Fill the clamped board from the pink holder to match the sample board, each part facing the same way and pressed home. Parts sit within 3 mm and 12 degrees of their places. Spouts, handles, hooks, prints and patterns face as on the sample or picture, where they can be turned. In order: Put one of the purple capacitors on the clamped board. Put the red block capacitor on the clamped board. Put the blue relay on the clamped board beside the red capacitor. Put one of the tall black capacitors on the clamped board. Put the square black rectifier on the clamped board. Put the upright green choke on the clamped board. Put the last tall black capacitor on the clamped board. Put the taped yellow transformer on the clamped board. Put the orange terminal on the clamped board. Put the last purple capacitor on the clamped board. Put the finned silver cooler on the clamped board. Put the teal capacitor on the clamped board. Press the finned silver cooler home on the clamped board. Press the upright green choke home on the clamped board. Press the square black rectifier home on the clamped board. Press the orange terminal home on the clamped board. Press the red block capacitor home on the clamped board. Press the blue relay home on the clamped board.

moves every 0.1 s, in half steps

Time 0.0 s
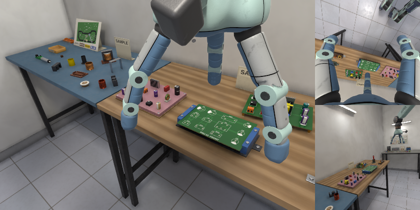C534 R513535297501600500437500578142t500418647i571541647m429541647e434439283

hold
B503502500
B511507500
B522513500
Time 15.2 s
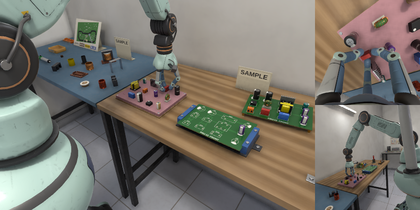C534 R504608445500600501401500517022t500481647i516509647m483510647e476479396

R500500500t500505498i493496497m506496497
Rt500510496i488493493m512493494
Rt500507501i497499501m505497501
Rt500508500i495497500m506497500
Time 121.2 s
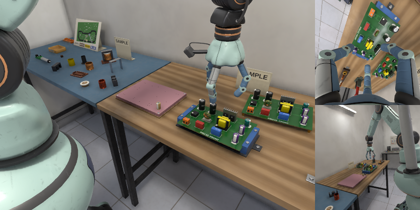C534 R542578378501600501564499577071t500457647i538522647m462522647e483455356

done
